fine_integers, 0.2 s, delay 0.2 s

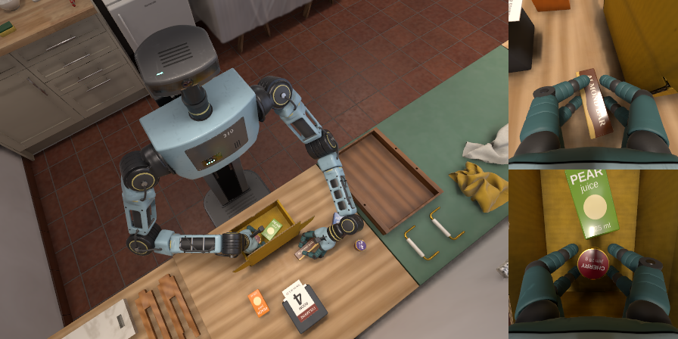R 348 -56 31, 0 35 -94, 100 -1 0, 39, tips 19 -28 130, 19 28 131, -19 26 130, -19 -26 130. L 487 91 29, -14 -73 -67, -98 19 0, 12, tips 19 16 128, 19 -12 127, -19 -24 130, -19 23 131. Base. Camera 534 -78 1104, -39 16 -91, 55 83 -8
34832,-5561,3088,-20351,-20233,-3605,3916,1895,-2773,13035,1857,2762,13065,-1857,2598,13041,-1857,-2558,13043,48660,9102,2948,15382,-18567,6829,1214,1857,1602,12846,1857,-1232,12738,-1857,-2351,13039,-1857,2326,13065,0,0,0

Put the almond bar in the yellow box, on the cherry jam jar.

34848,-5630,3150,-20359,-20237,-3596,5319,1895,-3452,13131,1857,3482,13159,-1857,3494,13132,-1857,-3455,13134,48664,9118,2931,15375,-18570,6826,2676,1857,2202,13146,1857,-2132,13138,-1857,-2151,13139,-1857,2126,13165,-16,8,1
